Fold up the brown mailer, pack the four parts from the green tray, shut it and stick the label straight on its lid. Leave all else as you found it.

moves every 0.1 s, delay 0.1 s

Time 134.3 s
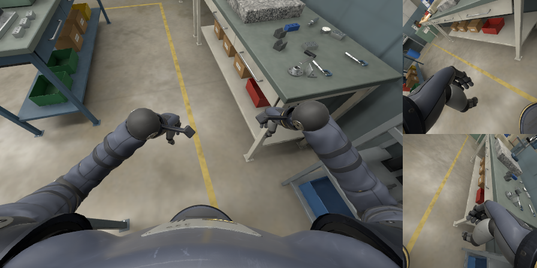C558 R564628329500600493500507600030t515525624i521569625m503569625r488570622l473572609e615612255 L479628322498600493480493402030t515476624i521431626m504430626r488431621l472428609e411618271 E500559

B559504557
B561505559
B563505561
B565505561
B567505562
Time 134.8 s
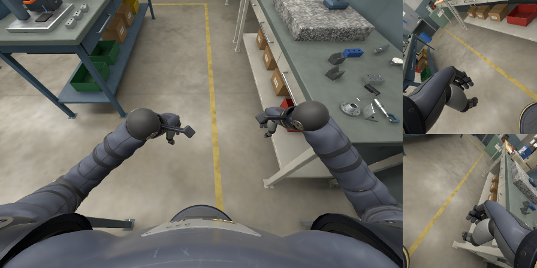C558 R564628328500600493500507600030t515525624i521569625m503569625r488570622l473572609e615612255 L479628322498600493480493402030t515476624i521431626m504430626r488431621l472428609e411618271 E500559

B569505564
B570505565
B571505566
B572506568
B573506569
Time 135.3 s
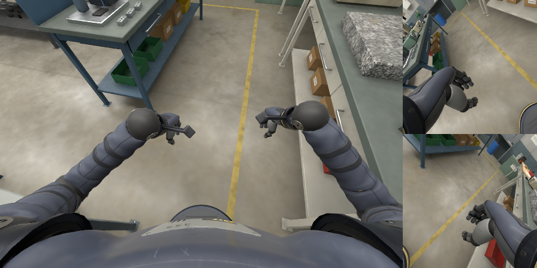C558 R564628328499600493500507600030t515525624i521569625m503569625r488570622l473572609e615612255 L479628322498600493480493402030t515476624i521431626m504430626r488431621l472428609e411618271 E500559

B574506569
B574506569
B575506570
B575506570
B575506570
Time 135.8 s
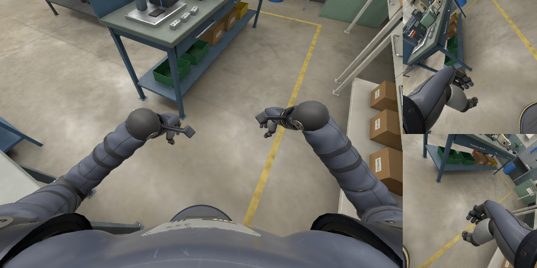C558 R564628328500600493500507600030t515525624i521569625m503569625r488570622l473572609e616612247 L479628322498600493480493402030t515476624i521431626m504430626r488431621l472428609e412618270 E500559

B575506569
B574505568
B573505567
B573505567
B572505566
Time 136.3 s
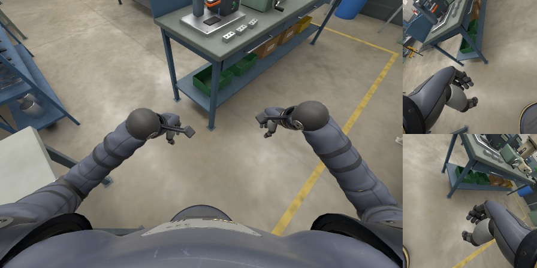C558 R564628328500600493500507600030t515525624i521569625m503569625r488570622l473572609e615612255 L479628322498600493480493402030t515476624i521431626m504430626r488431621l472428609e411618271 E500559

B570505565
B569504563
B568504561
B566504561
B564504560
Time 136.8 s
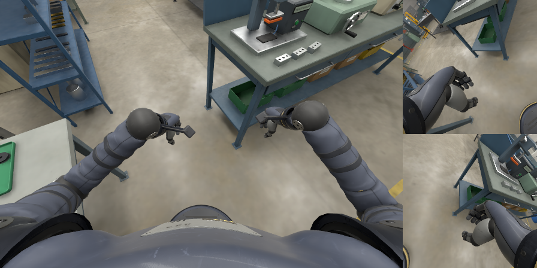C558 R564628328500600493500507600030t515525624i521569625m503569625r488570622l473572609e615612255 L479628322498600493480493402030t515476624i521431626m504430626r488431621l472428609e411618271 E500559

B563503556
B561503554
B558503554
B555502552
B553502548
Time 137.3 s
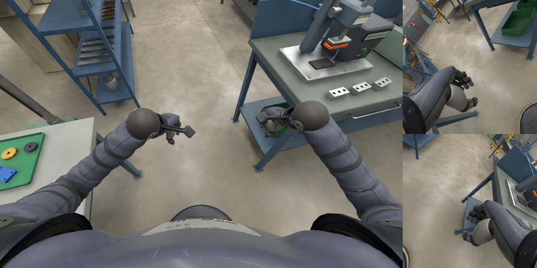C558 R564628328500600493500507600030t515525624i521569625m503569625r488570622l473572609e615612254 L479628321498600493480493402030t515476624i521431626m504430626r488431621l472428609e411618271 E500559

B550502547
B547502545
B544502541
B541501538
B538501535
